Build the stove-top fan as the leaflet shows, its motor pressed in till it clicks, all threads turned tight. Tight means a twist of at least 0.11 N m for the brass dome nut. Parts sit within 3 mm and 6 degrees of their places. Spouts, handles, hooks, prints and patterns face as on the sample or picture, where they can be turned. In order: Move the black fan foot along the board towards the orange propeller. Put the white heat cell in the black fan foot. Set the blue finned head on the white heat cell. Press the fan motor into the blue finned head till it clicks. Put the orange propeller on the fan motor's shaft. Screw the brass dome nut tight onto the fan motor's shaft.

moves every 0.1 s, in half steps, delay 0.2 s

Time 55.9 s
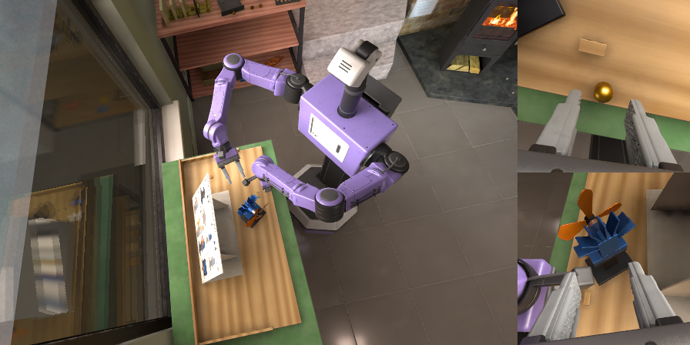C566 R449772358531567433409500458050e447737477 L477815366500600500476500597046e533725315

L500522500
L502544499
L502558499
L500554500
L500536500
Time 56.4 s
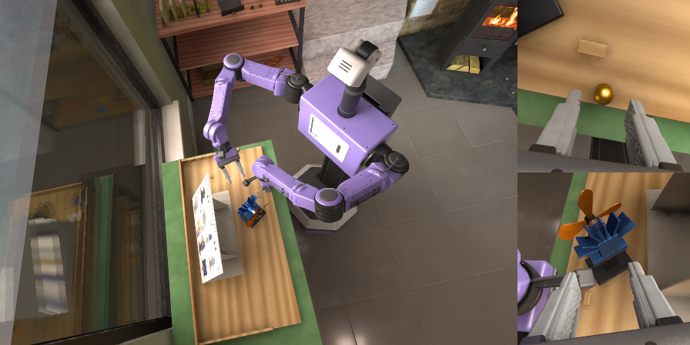C566 R449772358531567433409500458050e447737477 L477818366500600500476500597046e533727315

hold
L500506500
hold
hold
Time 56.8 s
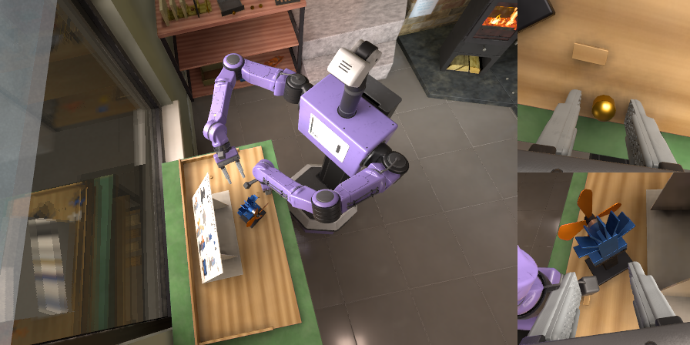C566 R449772358531567433409500458050e447737477 L477825366500600500476500597046e531731316

L500500500500500500460
L500500500500500500460
L500500500500500500465
hold
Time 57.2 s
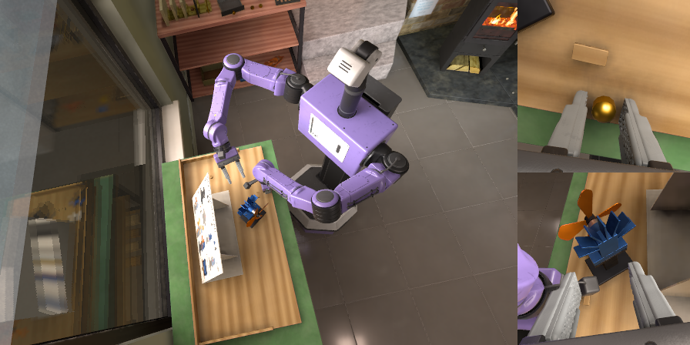C566 R449772358531567433409500458050e447737477 L477825366500600500476500597035e531731316

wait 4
R505498488503516498500 L510482497502504508500
R509496479508532498500 L519466489505510518500e534462462
R514496469512544498500 L538446469510518538500e575444421
R518494462515550498500 L556436450515526556500e618442387
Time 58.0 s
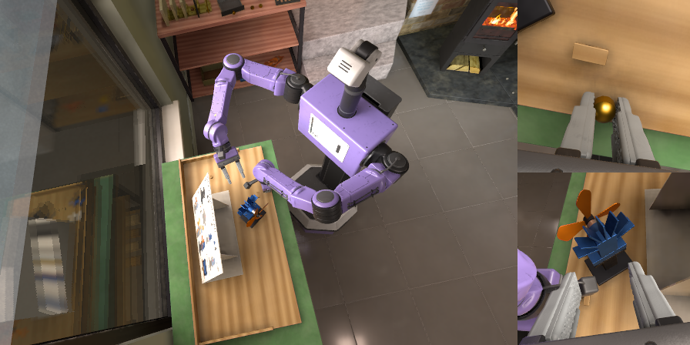C566 R449772357529568432408500461050e447737477 L477824366499600500477499597022e532731315

R519494461515550498500 L566434430519534570500
R518494460513550499503 L569436419523538577500
R517496461512550498500 L560442415522540579500
R516496463512550498500 L548444415523540581500
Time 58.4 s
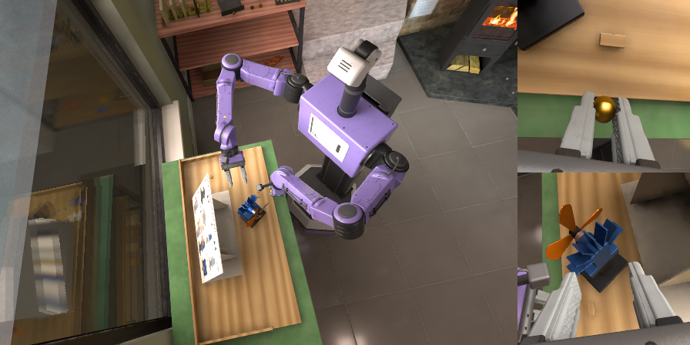C566 R451772352512573433401504486050e446734473 L485815358471595509493488599022e546722301

R516496463512550498500 L530448414523540581500
R518498462515552498500 L512450412521540582500
R522502453517564497500 L490454409521540582500
R522508446521578497500 L472456406521538582500
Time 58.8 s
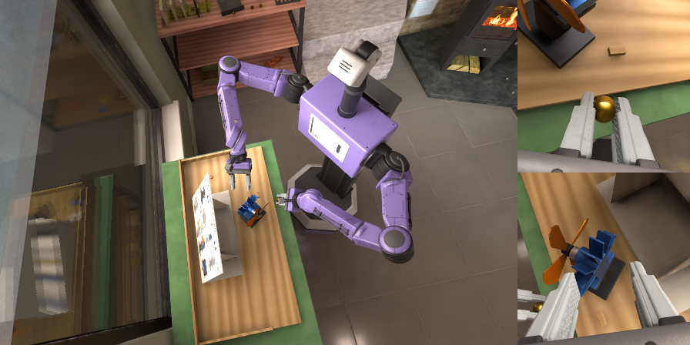C566 R453771347498577436400505509053e444729465 L491807346441576527518479596022e580726283

R520516445521582497500 L451456406522538584500
R514524451520578498500 L439458408521538582500
R508532466515560498500 L434462420518536577500
R502536478511540499500 L431466436515532567500
